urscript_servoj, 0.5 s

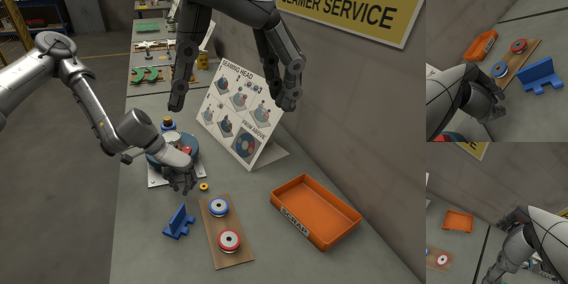R joints 121 28 -65 65 -99 97 -118, 602 116 1332, 0 0 -100, 100 0 0, 104, tips 9 -10 133, 25 112 135, 7 113 135, -11 113 131. L joints 42 97 -73 137 32 -38 68, 498 367 911, 0 0 -100, -97 25 0, 13, tips 16 -36 135, 27 -65 137, 7 -65 136, -11 -44 68. Torso joints 709. Camera 566 -138 1457, 5 80 -60, 100 -8 -2
servoj([2.1034, 0.4864, -1.1383, 1.1305, -1.7235, 1.6890, -2.0575]) # right
rq_move(0) # right
set_thumb([0.009, -0.010, 0.133]) # right
set_index([0.025, 0.112, 0.135]) # right
set_middle([0.007, 0.113, 0.135]) # right
set_ring([-0.011, 0.113, 0.131]) # right
servoj([0.7315, 1.6989, -1.2741, 2.3891, 0.5590, -0.6685, 1.1892]) # left
rq_move(224) # left
set_thumb([0.016, -0.036, 0.135]) # left
set_index([0.027, -0.065, 0.137]) # left
set_middle([0.007, -0.065, 0.136]) # left
set_ring([-0.011, -0.044, 0.068]) # left
set_torso([0.709])

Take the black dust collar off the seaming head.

servoj([2.1037, 0.4857, -1.1383, 1.1296, -1.7236, 1.6889, -2.0577]) # right
servoj([0.9170, 1.9457, -1.1834, 2.4455, 1.0865, -0.6406, 0.8717]) # left
rq_move(143) # left
set_thumb([0.013, -0.020, 0.134]) # left
set_index([0.026, -0.081, 0.135]) # left
set_middle([0.007, -0.082, 0.136]) # left
set_ring([-0.011, -0.044, 0.071]) # left
